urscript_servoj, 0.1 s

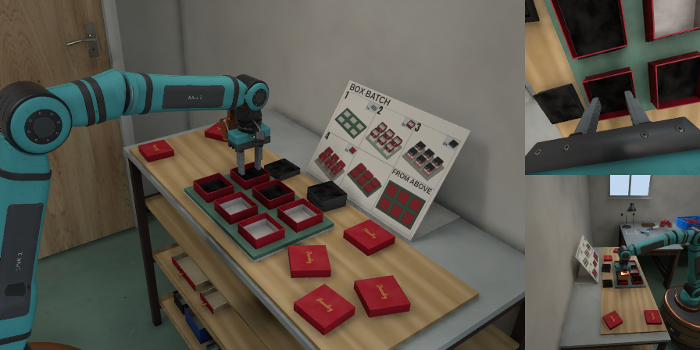R joints -21 14 90 0 76 -82, 747 267 70, 0 0 -100, -97 -23 0, 44. Camera 348 -932 780, 30 81 -50, 94 -34 0
servoj([-0.3708, 0.2494, 1.5635, 0.0021, 1.3271, -1.4369])
rq_move(153)

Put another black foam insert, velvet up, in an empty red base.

servoj([-0.3705, 0.2496, 1.5586, 0.0023, 1.3324, -1.4371])
